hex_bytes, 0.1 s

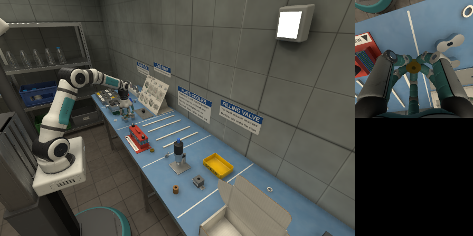R -403 679 1189, 0 100 0, 54 0 84, 23, tips 0 -20 145, 19 -5 145, 12 15 144, -12 15 144, -19 -5 145. Base. Camera 786, 0 51 86, 100 0 0

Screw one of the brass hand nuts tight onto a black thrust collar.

72C77F7748027FF734F30800800800800800800800800800800800800800800800800800800
